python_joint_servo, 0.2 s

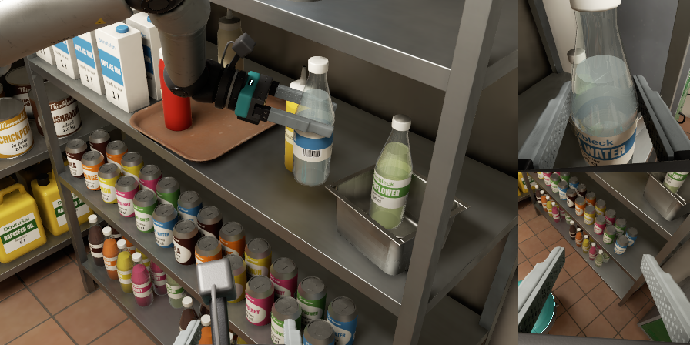R joints 39 44 -20 104 -76 88 -50, 399 -97 244, 2 82 -58, 100 0 3, 80. L joints 115 -2 139 116 150 90 -144, 514 319 234, 96 -16 -24, -16 -99 1, 60. Torso joints 416. Camera 421 -452 693, -1 81 -59, 100 1 0
right.servo_j([0.678, 0.771, -0.349, 1.815, -1.333, 1.531, -0.864])
right.gripper.move(0.080)
left.servo_j([1.999, -0.042, 2.427, 2.024, 2.616, 1.566, -2.512])
left.gripper.move(0.060)
torso.move(0.416)

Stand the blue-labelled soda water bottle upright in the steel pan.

right.servo_j([0.674, 0.771, -0.348, 1.819, -1.334, 1.528, -0.864])
left.servo_j([1.961, -0.162, 2.465, 1.945, 2.722, 1.478, -2.443])
left.gripper.move(0.055)
torso.move(0.417)
